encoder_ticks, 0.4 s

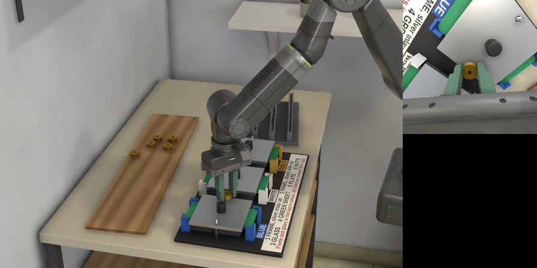R joints -38 47 86 0 47 73, 506 260 70, 0 0 -100, 59 81 0, 24. Torso joints 469. Base. Camera 17 1526 948, 35 -81 -47, -92 -39 -2
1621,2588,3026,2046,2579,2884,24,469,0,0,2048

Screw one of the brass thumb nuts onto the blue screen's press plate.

1622,2590,3022,2048,2582,3466,0,469,0,0,2048
